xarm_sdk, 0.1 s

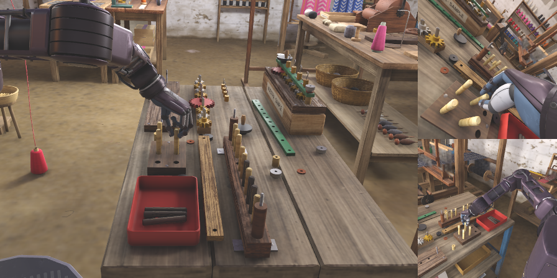R 496 -200 84, 0 0 -100, 94 -34 0, 7, tips 13 29 104, 20 48 106, 6 48 105, -8 34 55, -18 33 50. Base. Camera 218 -1013 482, 37 82 -43, 92 -39 5
arm.set_servo_cartesian([495.7, -200.4, 84.4, 179.9, 0.1, 70.3])
arm.set_gripper_position(76)
arm.move_thumb(12.8, 28.6, 104.4)
arm.move_index(20.4, 48.4, 105.6)
arm.move_middle(5.6, 48.4, 105.3)
arm.move_ring(-8.1, 33.9, 55.3)
arm.move_little(-17.6, 33.2, 50.2)
base.move(0.0, 0.0, 0.0)

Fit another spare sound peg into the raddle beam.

arm.set_servo_cartesian([500.3, -201.8, 102.9, 179.9, 0.1, 70.3])
arm.set_gripper_position(0)
arm.move_thumb(13.3, 36.5, 101.4)
arm.move_index(18.8, 42.3, 103.1)
arm.move_middle(4.6, 43.3, 102.8)
arm.move_ring(-8.1, 33.9, 53.3)
arm.move_little(-17.6, 33.2, 48.2)
base.move(-0.1, 0.1, 0.0)
